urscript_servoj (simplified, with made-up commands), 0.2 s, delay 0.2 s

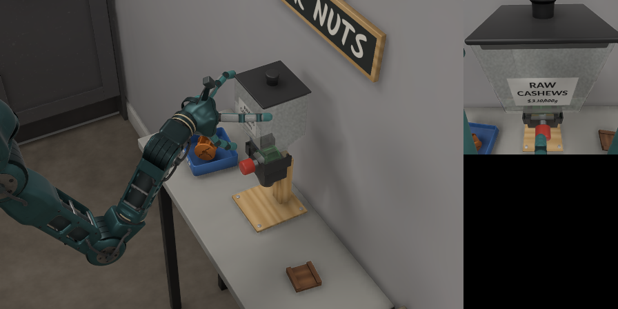R joints 13 23 127 42 -60 104, 638 -57 352, 95 -18 -27, -30 -82 -49, 148, tips 0 -98 144, 86 50 143, -84 49 144. Torso joints 712. Base. Camera -126 -974 1343, 45 57 -69, 78 -62 0
servoj([0.2255, 0.4026, 2.2159, 0.7354, -1.0528, 1.8153])
rq_move(0)
set_thumb([0.000, -0.098, 0.144])
set_index([0.086, 0.050, 0.143])
set_middle([-0.084, 0.049, 0.144])
set_torso([0.712])
set_base([0.000, 0.000, 0.0000])

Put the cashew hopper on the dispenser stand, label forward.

servoj([0.2325, 0.3609, 2.4068, 0.6941, -1.1678, 1.9220])
set_thumb([0.000, -0.099, 0.143])
set_index([0.085, 0.049, 0.144])
set_middle([-0.085, 0.049, 0.144])
